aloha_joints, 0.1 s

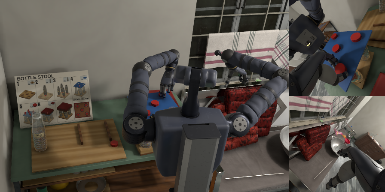R joints 140 54 -131 103 81 -97 104, 519 -399 304, 0 0 -100, 38 -92 0, 96, tips 15 -12 123, 21 106 124, 4 106 125, -12 107 122, -28 104 102. L joints 113 -8 -124 47 147 -117 -156, 507 7 248, -1 0 -100, 92 -39 -1, 29, tips 35 -21 123, 22 -68 125, 5 -62 123, -10 -43 56, -22 -41 51. Torso joints 653. Base. Camera -1090 390 1255, 84 -14 -53, -14 -99 5
[1.976, -0.146, -2.166, 0.813, 2.574, -2.038, -2.721, 0.30, 0.035, -0.021, 0.123, 0.022, -0.068, 0.125, 0.005, -0.062, 0.123, -0.010, -0.043, 0.056, -0.022, -0.041, 0.051, 2.445, 0.938, -2.281, 1.789, 1.418, -1.695, 1.813, 1.00, 0.015, -0.012, 0.123, 0.021, 0.106, 0.124, 0.004, 0.106, 0.125, -0.012, 0.107, 0.122, -0.028, 0.104, 0.102, 0.653, 0.000, 0.000, 0.000]

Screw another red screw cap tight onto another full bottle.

[1.960, -0.143, -2.175, 0.817, 2.551, -2.021, -2.748, 0.15, 0.024, -0.048, 0.115, 0.022, -0.054, 0.121, 0.006, -0.055, 0.119, -0.011, -0.043, 0.055, -0.021, -0.041, 0.051, 2.438, 0.927, -2.279, 1.777, 1.421, -1.693, 1.812, 1.00, 0.015, -0.012, 0.123, 0.021, 0.106, 0.124, 0.004, 0.106, 0.126, -0.012, 0.107, 0.122, -0.028, 0.104, 0.102, 0.652, 0.000, 0.000, 0.000]
